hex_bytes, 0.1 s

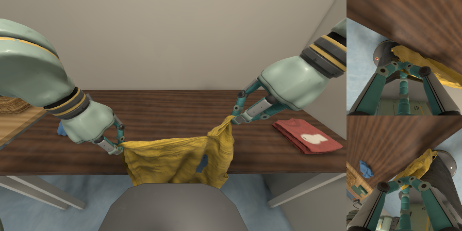R 162 190 221, -38 89 24, 23 34 -91, 0, tips 0 -4 147, 6 3 148, -7 8 148. L -155 276 198, 20 97 14, 48 -23 85, 0, tips 0 5 148, 6 -7 148, -9 -7 148. Base. Head 0 40. Camera 1293, 0 65 76, 100 0 0

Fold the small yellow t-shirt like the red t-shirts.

8617CF8CB81681A840A0480080080080080080080080080083281D8967FF8097FDA1D800800800800800800800800800800800800800800
